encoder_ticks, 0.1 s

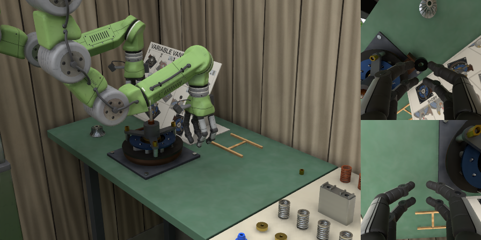R joints 4 3 20 85 128 137 36, 490 -225 105, 0 0 -100, 4 100 0, 21, tips 18 -19 146, 18 18 147, -18 18 146, -18 -19 146. L joints -14 -18 70 49 135 125 15, 483 102 144, 1 1 -100, 70 72 1, 24, tips 18 20 147, 18 -20 147, -18 -11 144, -18 12 144. Torso joints 841. Base. Camera -410 -1287 773, 56 72 -40, 78 -62 -3
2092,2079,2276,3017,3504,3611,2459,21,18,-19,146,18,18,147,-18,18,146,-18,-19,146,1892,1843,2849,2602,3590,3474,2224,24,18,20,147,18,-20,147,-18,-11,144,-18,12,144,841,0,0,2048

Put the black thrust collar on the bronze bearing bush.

2093,2079,2276,3018,3505,3611,2459,21,18,-19,146,18,18,147,-18,18,146,-18,-19,146,1815,1866,2853,2632,3526,3578,2495,9,18,18,146,18,-17,146,-18,-16,145,-18,16,146,841,0,0,2048
